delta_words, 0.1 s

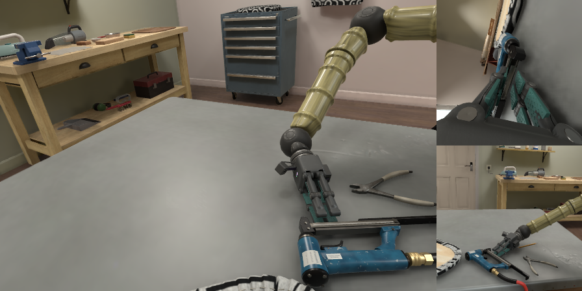R 198 453 485, 6 26 -96, -3 97 26, 18. Camera 481, -4 47 88, 100 9 0

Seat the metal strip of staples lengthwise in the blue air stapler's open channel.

R right 3 up 3 near 2 tipaway 5 cw 1
